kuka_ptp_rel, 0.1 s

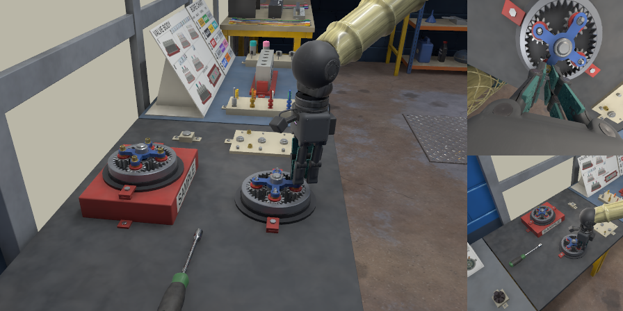R joints 140 52 36 126 -72 -65 27, 587 -270 69, 1 0 -100, 49 -87 0, 9. Torso joints 561. Base. Camera 456 475 509, 32 -82 -47, -93 -36 0

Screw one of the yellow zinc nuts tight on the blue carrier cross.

PTP_REL {A1 0.64, A2 -1.15, A3 -0.89, A4 0.13, A5 0.48, A6 0.95, A7 11.28}
GRIP(0.0)
